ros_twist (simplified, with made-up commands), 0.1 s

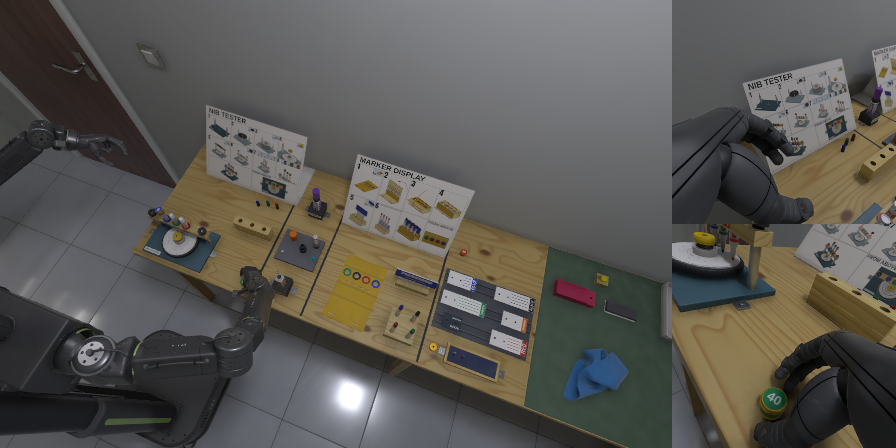R 453 -306 20, -22 37 -90, 87 49 -1, 40, tips 13 12 105, 20 67 106, 5 63 105, -8 34 55, -18 33 50. L 611 154 351, -17 -62 -77, -97 26 0, 41, tips 13 -13 105, 20 -66 106, 5 -66 105, -9 -34 55, -18 -32 50. Base. Camera 165 -775 1382, 41 16 -90, 36 -93 0

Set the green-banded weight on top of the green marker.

right_twist: {linear: {x: 0.001, y: 0.002, z: -0.005}, angular: {x: 0.00, y: 0.00, z: 0.00}}
right_gripper: {position: 0.032}
right_thumb: {thumb_x: 0.000, thumb_y: 0.011, thumb_z: 0.000}
right_index: {index_x: 0.000, index_y: -0.018, index_z: 0.000}
right_middle: {middle_x: 0.000, middle_y: -0.015, middle_z: 0.000}
right_ring: {ring_x: 0.000, ring_y: 0.000, ring_z: 0.000}
right_little: {little_x: 0.000, little_y: 0.000, little_z: 0.000}
left_twist: {linear: {x: 0.000, y: 0.000, z: 0.000}, angular: {x: 0.00, y: 0.00, z: 0.00}}
left_gripper: {position: 0.041}
left_thumb: {thumb_x: 0.000, thumb_y: 0.000, thumb_z: 0.000}
left_index: {index_x: 0.000, index_y: 0.000, index_z: 0.000}
left_middle: {middle_x: 0.000, middle_y: 0.000, middle_z: 0.000}
left_ring: {ring_x: 0.000, ring_y: 0.000, ring_z: 0.000}
left_little: {little_x: 0.000, little_y: 0.000, little_z: 0.000}
cmd_vel: {linear: {x: 0.000, y: 0.000}, angular: {z: 0.00}}
